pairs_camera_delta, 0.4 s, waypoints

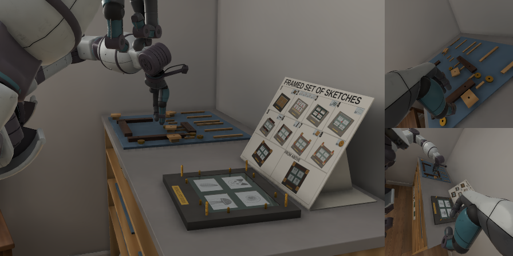R -96 -121 671, -1 97 24, 38 -22 90, 16, tips 24 32 133, 26 84 135, 8 55 93. L -113 -38 1521, 1 97 23, 13 22 -97, 40, tips 22 -28 153, 29 -88 154, 6 -88 154. Base. Camera 427, 0 -97 -24

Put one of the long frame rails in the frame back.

R: position x=+1 y=-1 z=+1 rotation rx=-0.1 ry=+0.0 rz=+0.0 grip=-1 thumb thumb_x=+0 thumb_y=+0 thumb_z=+0 index index_x=+0 index_y=+0 index_z=+0 middle middle_x=+0 middle_y=+0 middle_z=+0 | L: position x=-14 y=+34 z=+37 rotation rx=+0.6 ry=-9.2 rz=-1.1 grip=+3 thumb thumb_x=-1 thumb_y=+2 thumb_z=+0 index index_x=+1 index_y=-1 index_z=+0 middle middle_x=+0 middle_y=-2 middle_z=+0 | base forward=+0 left=+0 turn_left=+0.0
